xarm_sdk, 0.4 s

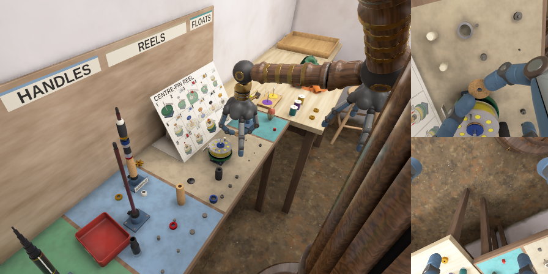R 506 6 185, 0 0 -100, 0 100 0, 195, tips 0 -110 179, 109 0 179, 0 109 179, -109 0 179. L 465 438 84, 0 0 -100, 31 -95 0, 24, tips 0 22 163, 122 0 174, 0 -22 163, -121 0 175. Base. Camera -391 301 764, 74 24 -63, 31 -95 0
right.set_servo_cartesian([505.5, 6.1, 184.8, -180.0, -0.1, 180.0])
right.set_gripper_position(850)
right.move_thumb(0.0, -109.6, 178.9)
right.move_index(109.4, 0.0, 179.0)
right.move_middle(0.0, 109.4, 179.0)
right.move_ring(-109.4, 0.0, 179.0)
left.set_servo_cartesian([465.0, 438.0, 83.7, -179.9, -0.3, 18.1])
left.set_gripper_position(105)
left.move_thumb(0.0, 21.8, 162.7)
left.move_index(122.3, -0.3, 174.3)
left.move_middle(-0.1, -22.0, 163.0)
left.move_ring(-121.1, 0.1, 174.7)
base.move(0.0, 0.0, 0.0)

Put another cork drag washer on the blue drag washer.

right.set_servo_cartesian([505.4, 7.1, 184.9, -180.0, -0.1, 180.0])
left.set_servo_cartesian([404.6, 487.6, 131.8, -179.9, 0.2, 19.4])
left.set_gripper_position(39)
left.move_thumb(0.0, 18.3, 160.4)
left.move_index(122.2, -0.3, 174.4)
left.move_middle(-0.1, -17.2, 159.9)
left.move_ring(-120.8, 0.1, 174.9)
